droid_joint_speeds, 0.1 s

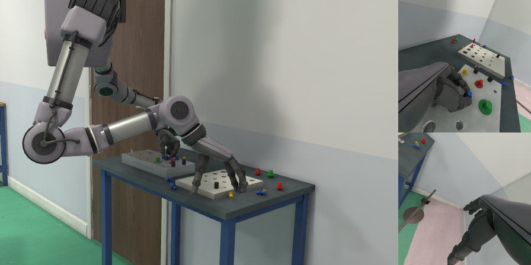R joints -25 12 134 0 -72 0, 335 -329 158, 1 -19 -98, 100 8 -1, 96, tips 15 -12 123, 26 105 124, 5 106 125, -16 106 122, -40 102 103. L joints -1 48 59 105 -77 -36, 318 469 49, -33 -68 -66, -94 28 18, 2, tips 14 -34 124, 22 -59 126, 5 -43 66, -12 -41 59, -27 -39 53. Torso joints 614. Base. Camera 64 -1371 500, 20 96 -18, 98 -20 3

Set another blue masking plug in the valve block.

[0.01, -0.02, 0.00, -0.01, 0.00, -0.02, 0.00, 0.000, 0.000, 0.000, 0.000, 0.000, 0.000, 0.000, 0.000, 0.000, 0.000, 0.000, 0.000, 0.000, 0.000, 0.000, -0.22, 0.20, 0.50, 0.06, 0.06, 0.06, 0.89, 0.010, 0.042, 0.000, 0.010, -0.033, 0.001, 0.000, 0.000, 0.019, 0.001, 0.000, 0.019, 0.001, 0.004, 0.011, 0.001, 0.000, 0.000, 0.00]
